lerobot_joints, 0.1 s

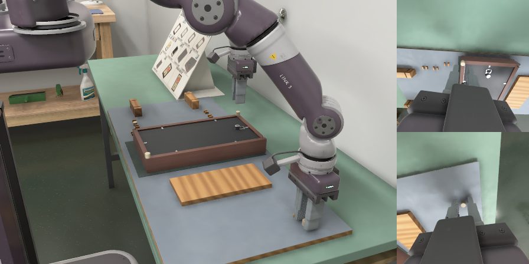R joints 32 88 12 40 0 40 -32, 495 -458 28, 0 1 -100, 0 -100 -1, 24. L joints -20 75 11 52 0 42 13, 554 12 111, 0 0 -100, -12 -99 0, 22. Torso joints 832. Base. Camera 83 -976 524, 30 85 -44, 94 -33 0
{"right_j1.pos": 31.9, "right_j2.pos": 88.2, "right_j3.pos": 12.0, "right_j4.pos": 39.6, "right_j5.pos": 0.5, "right_j6.pos": 40.2, "right_j7.pos": -32.2, "right_grip.pos": 25, "left_j1.pos": -19.6, "left_j2.pos": 74.7, "left_j3.pos": 11.3, "left_j4.pos": 51.9, "left_j5.pos": 0.3, "left_j6.pos": 41.9, "left_j7.pos": 12.6, "left_grip.pos": 23, "t1.pos": 831.9, "forward.pos": 0.0, "left.pos": 0.0, "turn_left.pos": 0.0}

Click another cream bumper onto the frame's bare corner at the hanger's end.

{"right_j1.pos": 32.0, "right_j2.pos": 87.3, "right_j3.pos": 12.8, "right_j4.pos": 40.5, "right_j5.pos": 0.7, "right_j6.pos": 39.1, "right_j7.pos": -32.5, "right_grip.pos": 0, "left_j1.pos": -19.6, "left_j2.pos": 74.7, "left_j3.pos": 11.3, "left_j4.pos": 51.9, "left_j5.pos": 0.3, "left_j6.pos": 41.9, "left_j7.pos": 12.6, "left_grip.pos": 23, "t1.pos": 832.0, "forward.pos": 0.0, "left.pos": -0.1, "turn_left.pos": 0.0}
